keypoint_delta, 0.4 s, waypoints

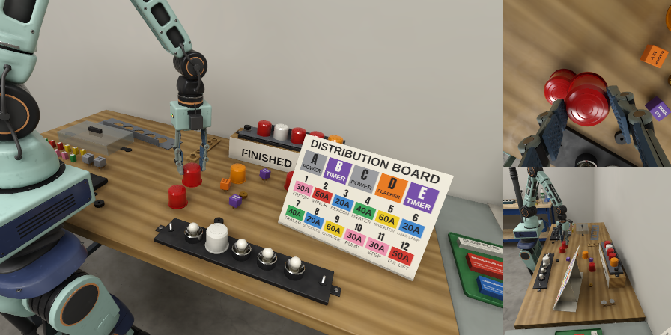R -140 431 752, -1 100 0, 89 1 45, 51. Base. Camera 558, 4 49 87, 100 -8 0

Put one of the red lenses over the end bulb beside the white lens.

R515500362504499502494499497 B500500500
